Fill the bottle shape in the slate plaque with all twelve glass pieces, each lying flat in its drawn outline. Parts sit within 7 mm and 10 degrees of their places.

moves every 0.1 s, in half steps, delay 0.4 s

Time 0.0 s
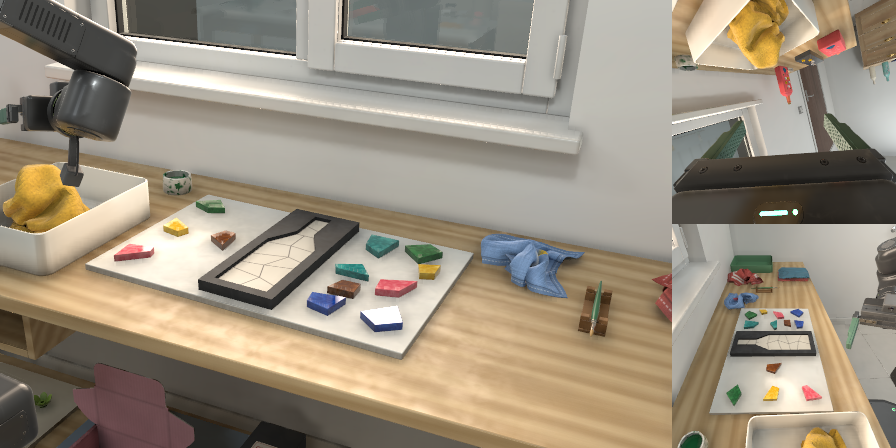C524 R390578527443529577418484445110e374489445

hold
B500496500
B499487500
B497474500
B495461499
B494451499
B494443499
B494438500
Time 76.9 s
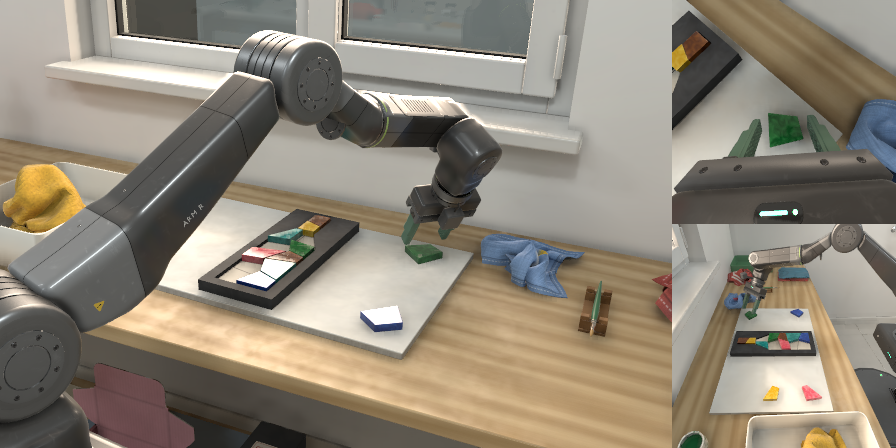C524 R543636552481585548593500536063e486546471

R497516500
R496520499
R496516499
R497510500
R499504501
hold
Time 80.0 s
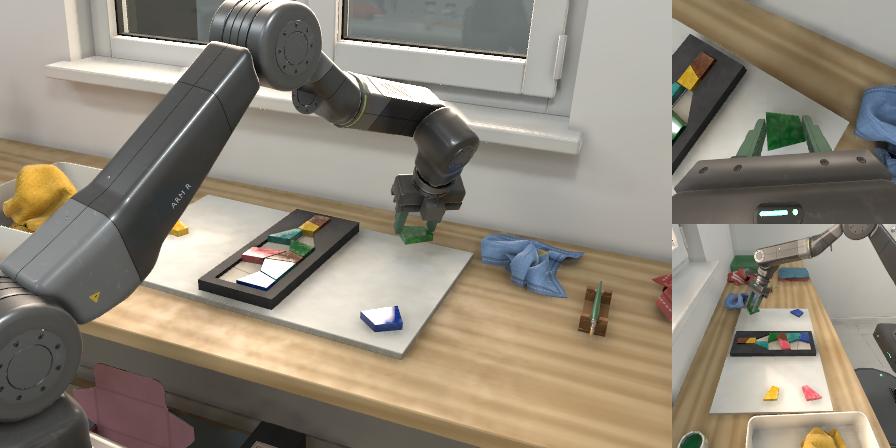C524 R536630549492585552599500515049e479536468

R446500474500552500500
R451500476500546500500
R454498478500544500500
R455498480501542501500
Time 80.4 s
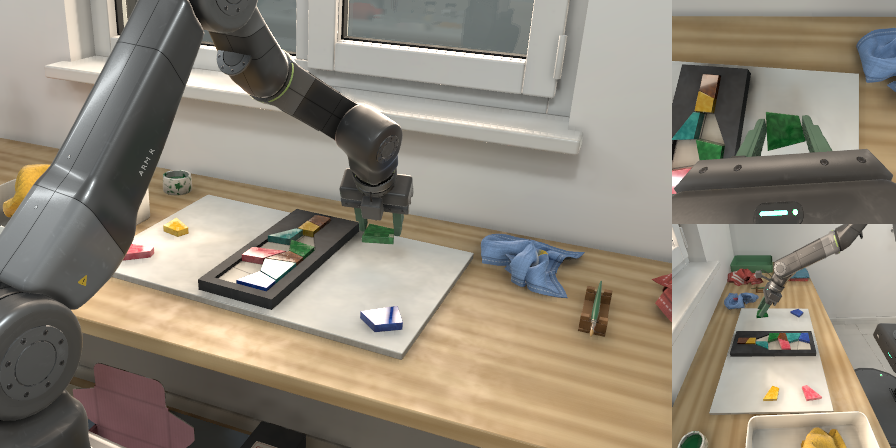C524 R521628542517585549595500468049e462519464

R455498480501542501500
R455498477500546500500
R451498476501548499500
R446498474501550499500
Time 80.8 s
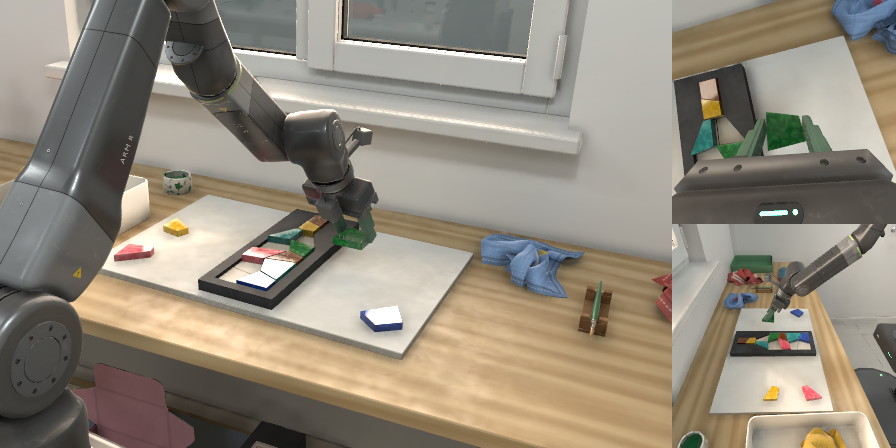C524 R511629538532586541579499439049e451514464

R437498470501560501500
R427500465501572501500
R420500461500578500500
R418500460500580500500
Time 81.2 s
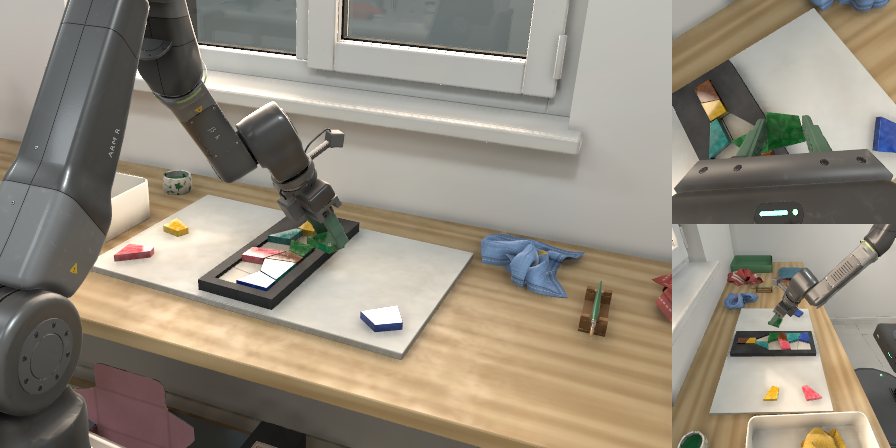C524 R501629533544585528555499416049e444512464

R416500460499580501500
R418502460500578503500
R430508465500568503500
R445514473499554501500
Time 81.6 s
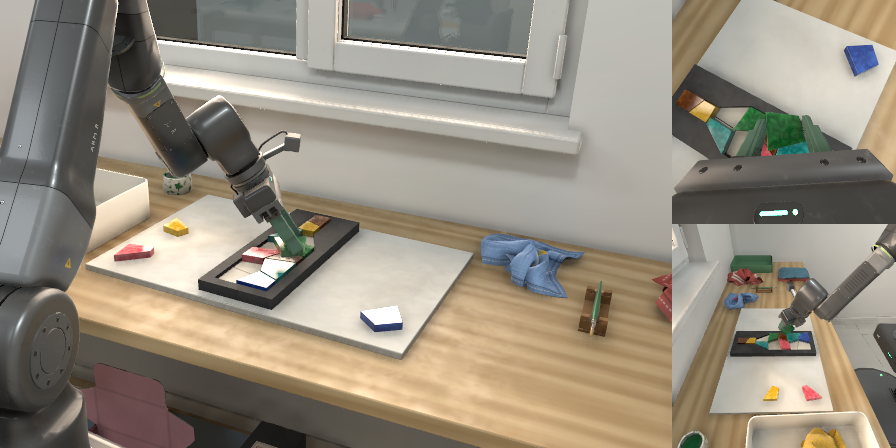C524 R485629527552585503506500400049e434511466

R462518481499538501500
R476518487500524500500
R489512491500512500500
hold
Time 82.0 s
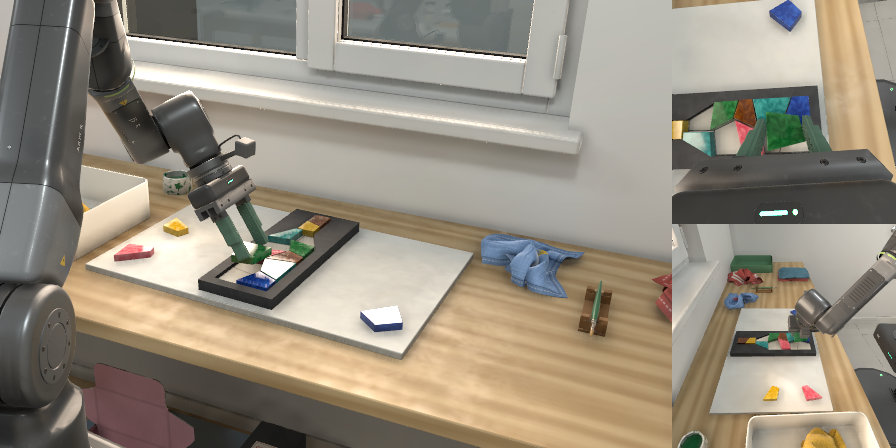C524 R469630519547585477455500411049e425514471

R500498500501500501500
hold
R501498499
R501502499
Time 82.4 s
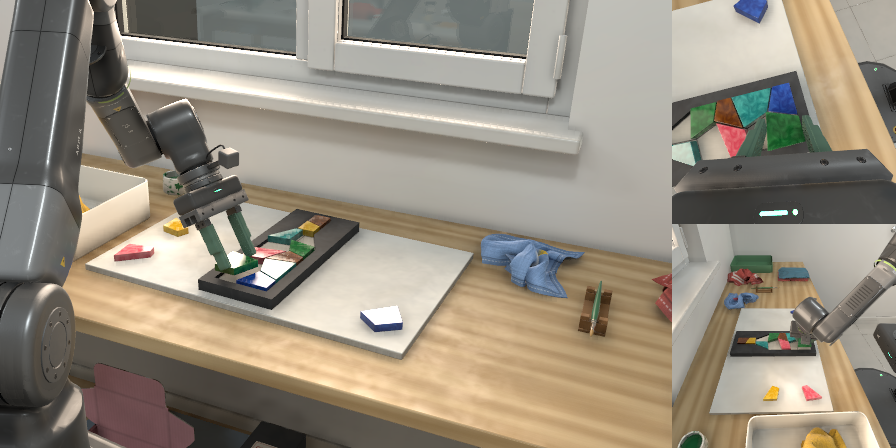C524 R464633517543585469442500419049e423517474

R501506499
R501508499
R500510497
R500512497
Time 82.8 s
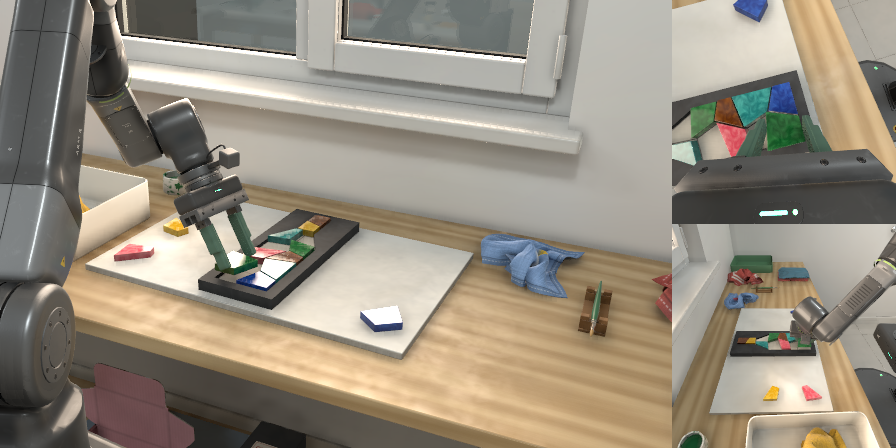C524 R464633518542585470442500418049e423517474

R499512496
R499510496
R499506496500500500510
R500502497500500500508
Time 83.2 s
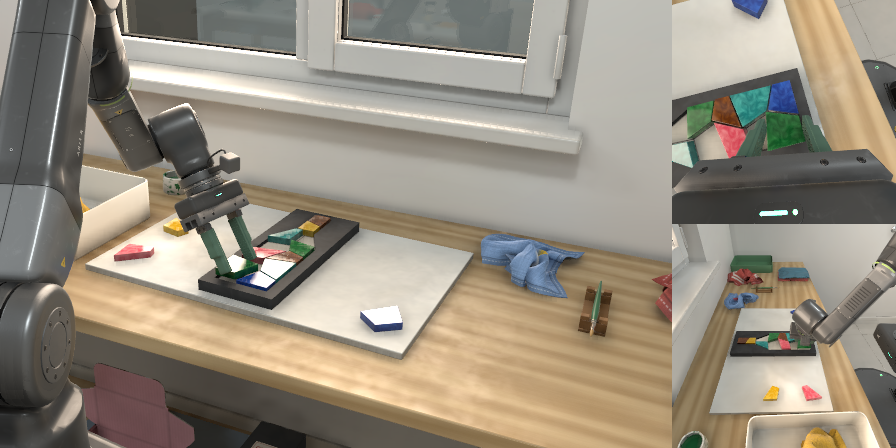C524 R464635518542585470442500418049e423518475

hold
hold
hold
hold
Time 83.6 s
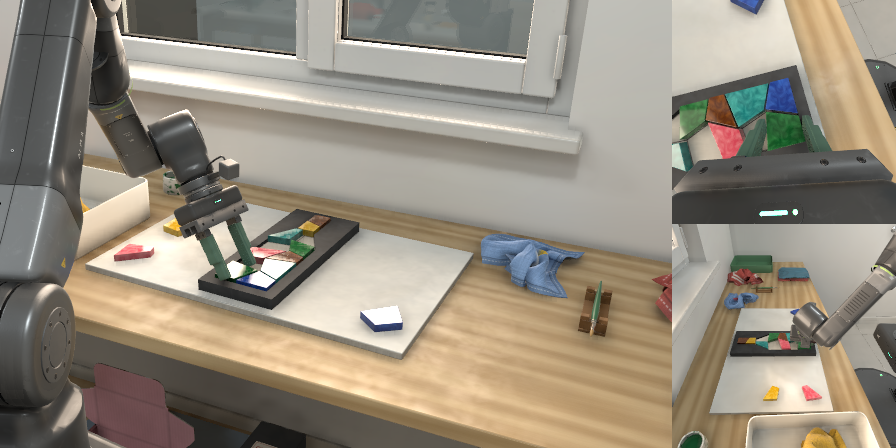C524 R464638517542585469442500418049e423519476

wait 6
R503488497
R506476494501498501500
R514472492503494503500
R526474486506488506500
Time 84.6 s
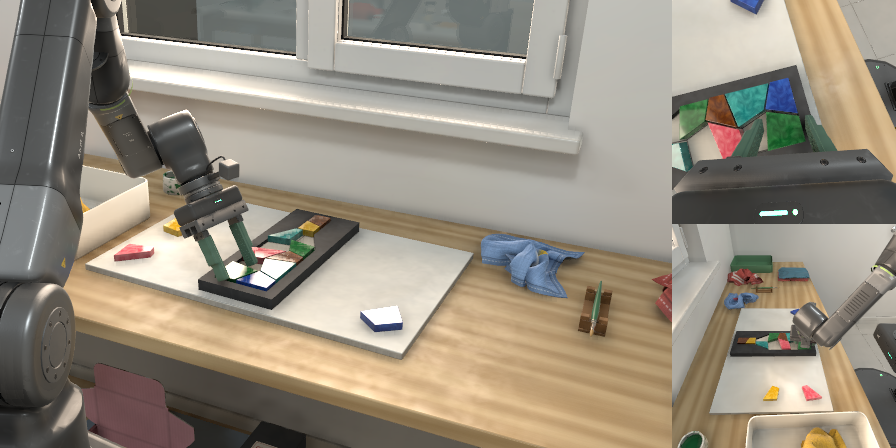C524 R464637517542585470442500418057e423519476

R544478479507480510500
R560482472508472514500
R575490465507464518500
R587494460507460521500
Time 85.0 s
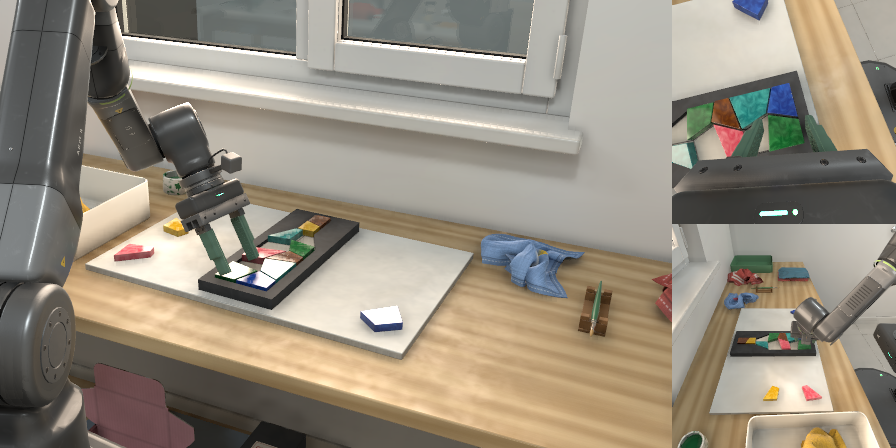C524 R466634517542586471444500417057e424516473

R591498458507458524500
R591498458507456524500
R591498458504456524500
R589498457501456524500
